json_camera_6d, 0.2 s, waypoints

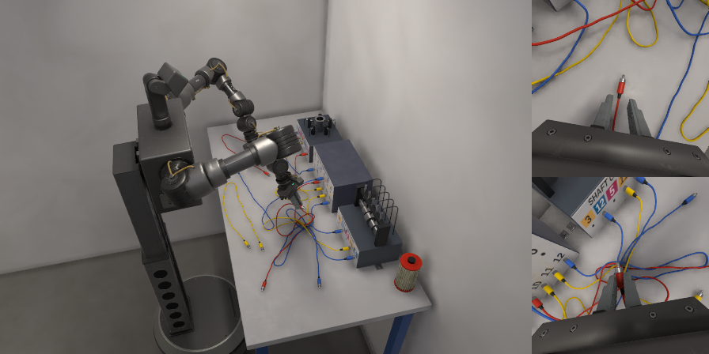R 138 117 1767, 44 78 43, -45 61 -65, 13. L -21 -74 2092, 35 88 33, -74 47 -48, 26. Base. Camera 1413, -4 -74 -67
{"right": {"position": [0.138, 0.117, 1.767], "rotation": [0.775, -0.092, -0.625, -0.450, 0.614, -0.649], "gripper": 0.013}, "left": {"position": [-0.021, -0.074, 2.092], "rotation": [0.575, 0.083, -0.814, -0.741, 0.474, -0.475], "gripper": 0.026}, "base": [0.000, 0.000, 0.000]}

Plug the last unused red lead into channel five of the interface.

{"right": {"position": [0.158, 0.092, 1.790], "rotation": [0.835, -0.196, -0.514, -0.280, 0.654, -0.703], "gripper": 0.000}, "left": {"position": [-0.021, -0.074, 2.092], "rotation": [0.577, 0.083, -0.813, -0.740, 0.474, -0.477], "gripper": 0.026}, "base": [0.000, 0.000, 0.000]}
